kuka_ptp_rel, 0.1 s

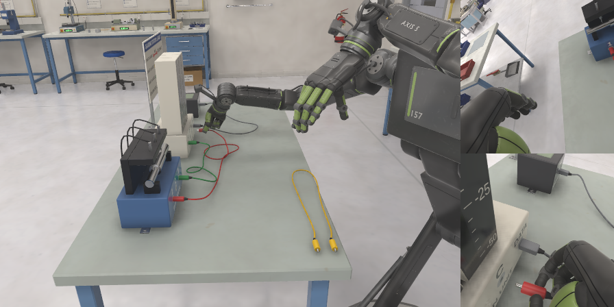R joints 21 58 1 69 18 -80 105, 445 -720 918, 44 -9 -90, -41 -91 -10, 2, tips 17 34 106, 18 57 108, 6 45 63, -11 43 56, -22 42 51. L joints 109 17 -76 108 76 -103 88, 427 -11 1188, 0 0 -100, -100 0 0, 96, tips 15 12 123, 21 -106 124, 4 -106 125, -13 -107 122, -28 -104 102. Torso joints 455. Base. Camera 885 579 1446, -36 -84 -41, -91 40 -3

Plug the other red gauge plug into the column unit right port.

R: GRIP(0.0)
